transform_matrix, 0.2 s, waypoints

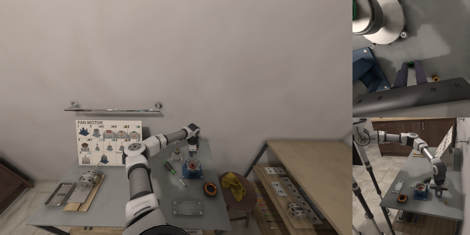R 750 -246 14, 0 -1 -100, 97 -26 0, 18. Base. Camera 255 -20 713, 79 -19 -58, -23 -97 0
matrix: 0.261 0.965 0.002 0.750 0.965 -0.261 -0.009 -0.246 -0.008 0.004 -1.000 0.014; gripper: 0.018
base: 0.000 0.000 0.000

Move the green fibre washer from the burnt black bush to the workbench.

matrix: 0.260 0.965 0.002 0.750 0.965 -0.260 -0.009 -0.246 -0.008 0.004 -1.000 0.014; gripper: 0.030
